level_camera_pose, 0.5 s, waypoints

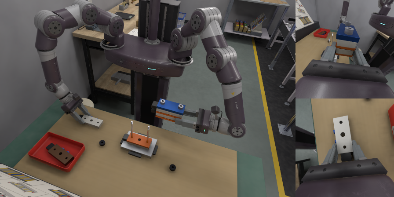R -285 753 671, 54 82 -19, -32 -1 -95, 46. L 169 582 549, -94 11 32, 32 0 95, 52. Base. Camera 784, 4 66 75, 100 -6 0
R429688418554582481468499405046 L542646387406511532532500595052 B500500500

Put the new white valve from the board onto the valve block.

R430683417554582481467500405035 L542645387406510532532500595042
